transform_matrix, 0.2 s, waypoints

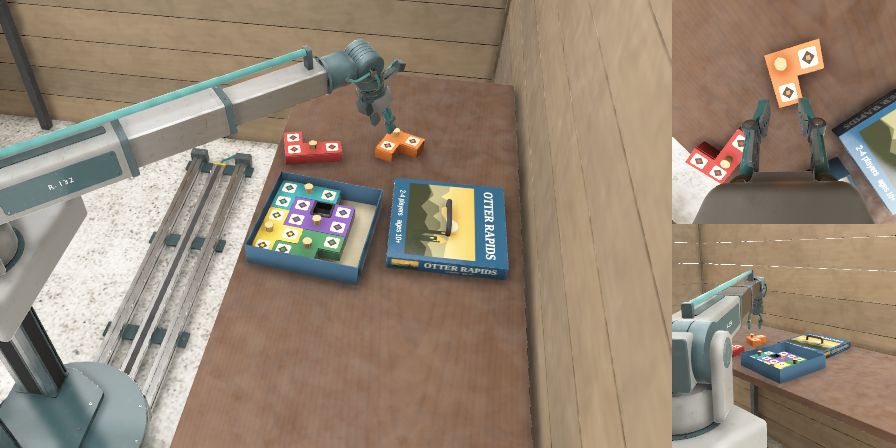R 762 587 106, 21 31 -93, 83 -55 0, 36. Camera 848 -715 1072, -11 69 -71, 99 16 1
matrix: 0.512 0.834 0.206 0.762 0.773 -0.552 0.312 0.587 0.374 -0.001 -0.927 0.106; gripper: 0.036

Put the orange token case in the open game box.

matrix: 0.324 0.937 0.129 0.788 0.865 -0.348 0.361 0.626 0.383 -0.005 -0.924 0.090
